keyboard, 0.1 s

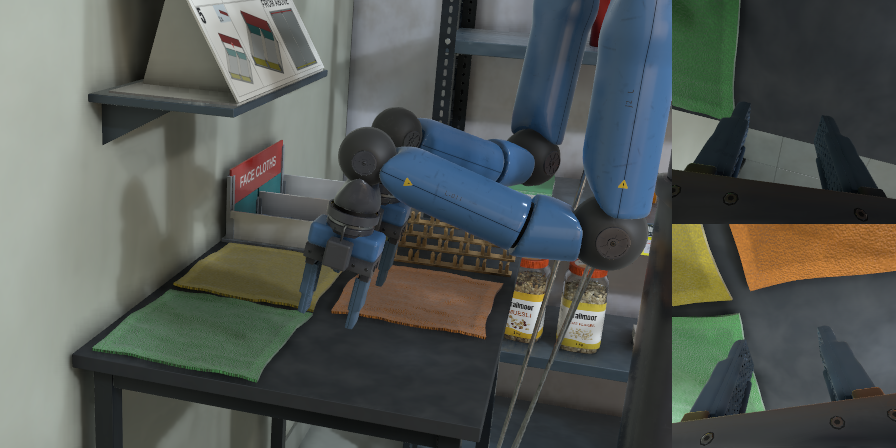R 65 479 1317, -17 98 5, 95 18 -26, 58. L 17 478 1149, -17 98 5, 95 18 -27, 58. Base. Camera 1395, 2 30 96, 100 -6 0

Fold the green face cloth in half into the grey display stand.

R> a9 f1 w2 L> a9 f1 w2
